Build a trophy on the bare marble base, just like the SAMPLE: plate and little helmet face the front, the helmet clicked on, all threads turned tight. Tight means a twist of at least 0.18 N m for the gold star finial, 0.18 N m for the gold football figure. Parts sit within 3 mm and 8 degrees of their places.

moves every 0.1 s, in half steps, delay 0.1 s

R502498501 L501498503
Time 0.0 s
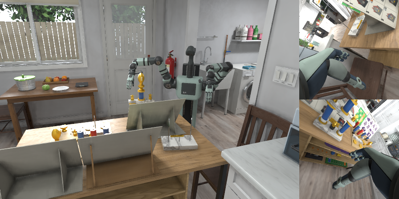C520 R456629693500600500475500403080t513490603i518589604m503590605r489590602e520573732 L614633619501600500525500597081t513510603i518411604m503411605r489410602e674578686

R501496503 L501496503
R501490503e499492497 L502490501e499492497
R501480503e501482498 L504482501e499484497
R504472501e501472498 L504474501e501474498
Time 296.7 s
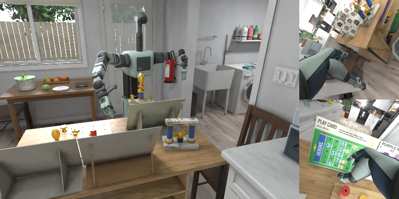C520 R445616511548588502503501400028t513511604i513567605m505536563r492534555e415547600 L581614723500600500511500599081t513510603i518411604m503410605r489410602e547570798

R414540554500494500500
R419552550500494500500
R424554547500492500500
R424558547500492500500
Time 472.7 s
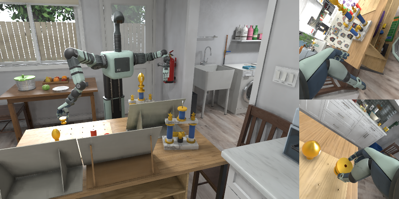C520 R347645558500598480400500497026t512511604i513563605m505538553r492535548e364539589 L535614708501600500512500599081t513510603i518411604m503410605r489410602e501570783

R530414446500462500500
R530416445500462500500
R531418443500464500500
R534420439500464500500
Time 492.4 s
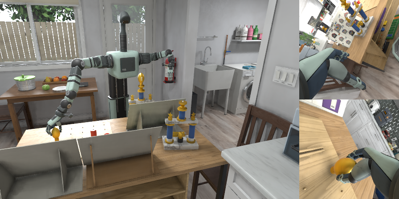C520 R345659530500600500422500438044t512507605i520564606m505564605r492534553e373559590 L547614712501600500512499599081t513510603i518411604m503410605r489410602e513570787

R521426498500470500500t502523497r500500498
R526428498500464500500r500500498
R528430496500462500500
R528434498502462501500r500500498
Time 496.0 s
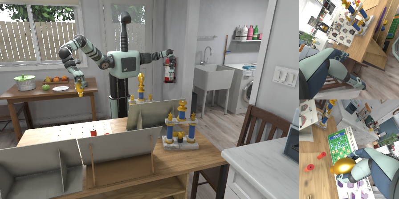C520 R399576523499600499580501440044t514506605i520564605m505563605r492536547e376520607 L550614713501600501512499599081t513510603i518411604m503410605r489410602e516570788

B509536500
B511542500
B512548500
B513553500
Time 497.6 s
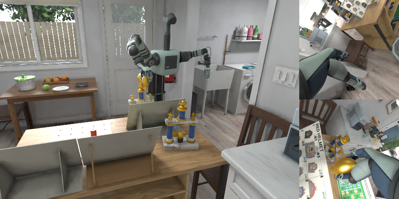C520 R497576557498600499580501440044t513507604i521564605m505563605r492536547e471520640 L649614747501600500512500599081t513510603i518411604m503410605r489410602e611570821

B516562500
B515558500
B514553500
B512549500
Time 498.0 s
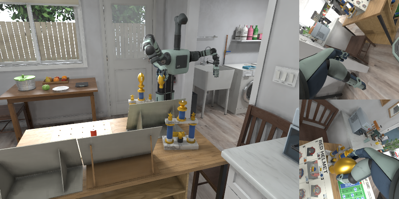C520 R523576565498600499580501440044t513507604i521564605m505563605r492536547e497520649 L674614756500600500512500599081t513510603i518411604m503410605r489410602e637570829

B511543500
Rt500523497 B509537500
B508531500
B506525500
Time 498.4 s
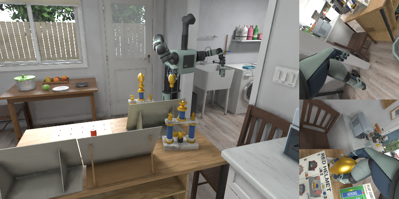C520 R540576571498600499580501440044t513507604i521564605m505563605r492536547e515520655 L691614762500600500512500599081t513510603i518411604m503410605r489410602e655570836

B505518500
B503511500
hold
B505502498
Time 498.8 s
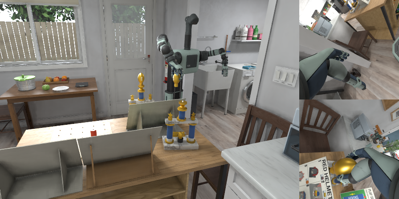C520 R546576573498600499580501440044t512507604i521564605m505563605r492536547e523520658 L698614764500600500512500599081t513510603i518411604m503410605r489410602e663570838

B514503494
B524505488
B533508484
B542510481
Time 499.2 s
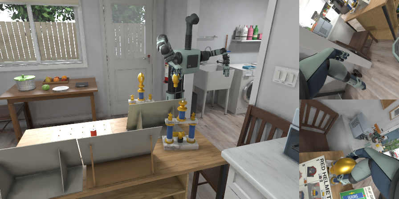C520 R545576570499600499578500438044t512507604i521564605m505563605r492536547e525520655 L701614757501600500514500599081t513510603i518411604m503410605r489410602e668570833

B549512478
B554512475
B558513472
B561514471
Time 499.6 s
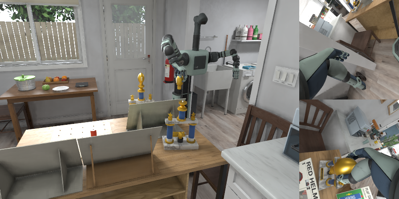C520 R550576557498600499574501433044t512507604i521564605m505563605r492536547e534520645 L718614733501600500521500598081t513510603i518411604m503410605r489410602e688570814

Rt503523497 B562514470
B561514471
B559513472
B556513474
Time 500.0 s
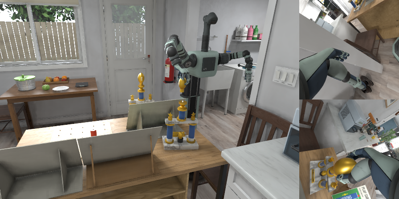C520 R552576542498600499568501427044t513506604i521564605m505563605r492536547e543520631 L734614703501600500529499596081t513510603i518411604m503410605r489410602e711570786

B550512476
B543510480
B535508484
B527506488
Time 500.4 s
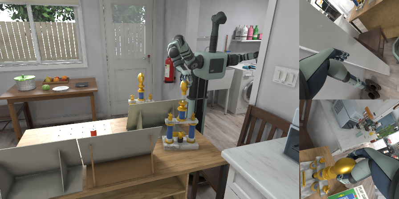C520 R553576530498600499563501423044t513506604i521564605m505563605r492536547e550519619 L745614678500600500535499594081t513510603i518411604m503410605r489410602e728570762

B517504491
B508502496
hold
hold
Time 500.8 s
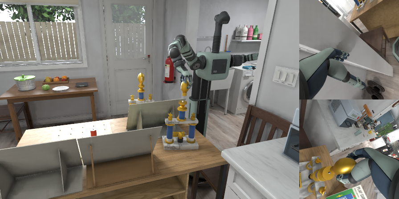C520 R552576526498600500562501421044t513506604i521564605m505563605r492536547e552519615 L748614670501600500537499593081t513510603i518411604m503410605r489410602e734570752

hold
hold
hold
R499520489
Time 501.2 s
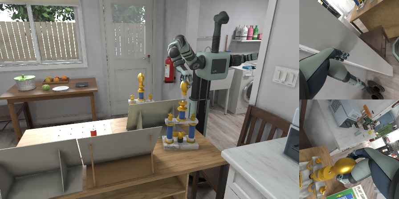C520 R552576526498600499562501421044t513506604i521564605m505563605r492536547e553520614 L748614671501600500537500593081t513510603i518411604m503410605r489410602e735570752

R494536486
R493530489
R497510497
hold
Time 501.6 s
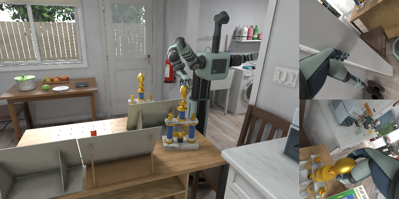C520 R552581523498600500562501421044t513506604i521564605m505563605r492536547e552523611 L748614671501600500537499593081t513510603i518411604m503410605r489410602e735570752

hold
hold
hold
R497500503
R494502506
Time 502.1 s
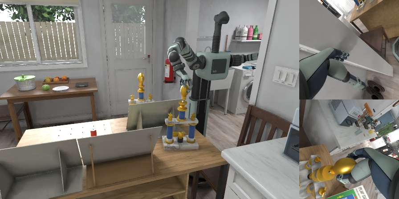C520 R552581524498600499562501421044t513506604i521564605m505563605r492536547e552523611 L748614671501600500537500593081t513510603i518411604m503410605r489410602e735570752

R493504508
R495506509
R498508506
R499510502
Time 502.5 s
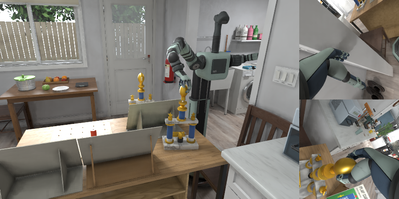C520 R551583525498600499562501421044t513506604i521564605m505563605r492536547e552523612 L748614671501600500537500593081t513510603i518411604m503410605r489410602e735570752

R499510502498500499500
R499510504496500499500
R498506506
R499498504500500500500
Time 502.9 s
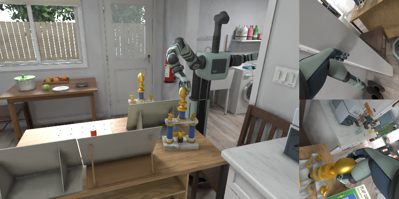C520 R550585525498600498562500421044t513506604i521564605m505563605r492536547e551524612 L748614671501600500537500593081t513510603i518411604m503410605r489410602e735570752

R499498502t501523497
hold
hold
hold
hold
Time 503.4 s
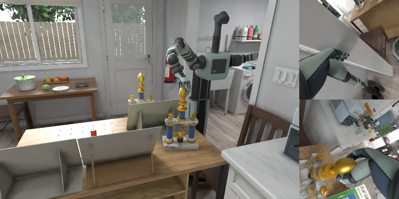C520 R550585525498600498562500421044t513506604i521564605m505563605r492536547e551524612 L748614671501600500537500593081t513510603i518411604m503410605r489410602e735570752

R501498503500508500500
R501498503498544499500t501526496i498487498m499489497
R499500504498586499500t501527496
R498500506497608501500
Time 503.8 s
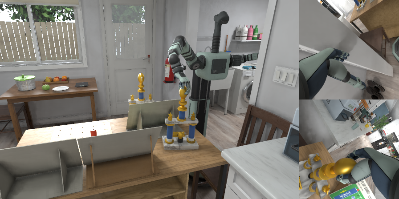C520 R550585525499600498544499410044t512506604i521564606m505563605r492536547e552521613 L747614671501600500537499593081t513510603i518411604m503410605r489410602e735570752

R498500506499612502500m500488497
R497502503501612503500
R496502505501614503500t504526496i499485497m500487496
R496500505499614502500
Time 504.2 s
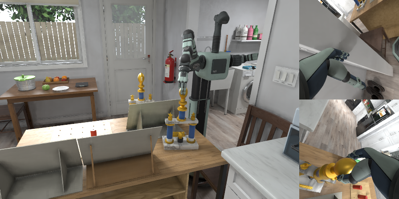C520 R550585525498600500466499406044t511507604i520564606m505564605r492536547e567511615 L748614671501600500537500593081t513510603i518411604m503410605r489410602e735570752

R496500505499614502500
R496498507499612502500
R496498507499610502500
R496498507499602502500
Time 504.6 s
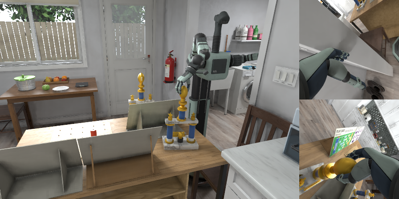C520 R550586526499600502408499461044t513507604i521564606m505564605r492536547e585516603 L748614671501600500537500593081t513510603i518411604m503410605r489410602e735570752

R498496508499592502500
R500496506499572502500e533614448
R501496504499538502500
hold
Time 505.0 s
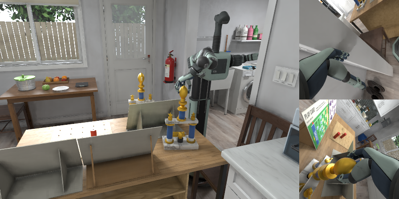C520 R550586526500600502402499519044t512507604i521564606m505563605r492536547e596539590 L748614671501600500537499593081t513510603i518411604m503410605r489410602e734570752

hold
hold
R501498503496504501500t501517498i498491498m500492498
R504498501494506500500t500503500i500498500m500499500
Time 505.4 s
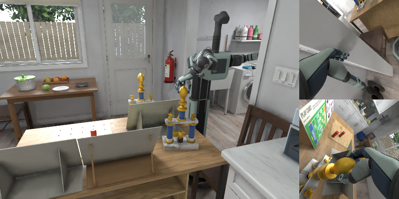C520 R550586526500600502402499521044t513507604i521564606m505563605r492536547e596541589 L748614671501600500537500593081t513510603i518411604m503410605r489410602e734570752

R504498499496498499500t500499500i500501500m500501500
R502498501500484500500
R499500502500458500500t501499500
R499500502501434498500t501499500i500500499m500500499
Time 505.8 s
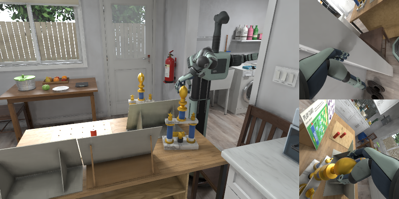C520 R550586526500600500401500515048t512505604i521566606m505566606r492536547e596539589 L748614671501600500537500593081t513510603i518411604m503410605r489410602e734570752

R501498503503416499500t500495500i500504500m500503500
R501500503501400498500t500494500i500510500m500510500r500499503
R504502501499388497500t500497500i499511499m500510499r500499504
R502502501499384497500t500501500i499506499m500507499r500500505
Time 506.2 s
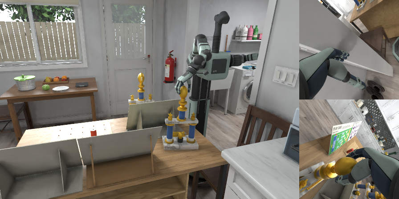C520 R550586526500600500412500453058t513501605i521572606m505572606r492535548e586518602 L748614671501600500537500593081t513510603i518411604m503410605r489410602e734570752

R500502500501384498500t500503500i499500500m500501500r500499505
R497502501501384498500t500503500r500499504
R496500501501384498500m500498500r500499503
R496500501499384497500
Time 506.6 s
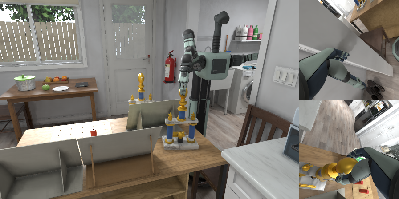C520 R551586526500600500477500403059t513503604i520575606m505575605r492534554e567510614 L748614671501600500537500593081t513510603i518411604m503410605r489410602e735570752

R496500501499384497500t500501500r500500502
R497498501501384498500
R497498503500398500500
R494500505500440500500
